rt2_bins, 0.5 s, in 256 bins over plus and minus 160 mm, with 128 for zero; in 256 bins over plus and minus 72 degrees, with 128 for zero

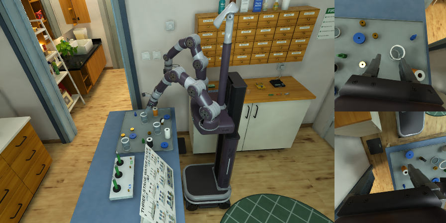R 300 -370 301, 0 0 -100, 0 100 0, 94. L 502 -155 164, 52 -8 -85, -17 -98 -1, 51. Base. Camera 308 1186 1111, 2 -81 -59, -100 3 -6

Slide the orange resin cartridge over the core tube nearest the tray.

0 128 128 128 128 128 128 0 92 44 120 128 127 111 115 128 128 128
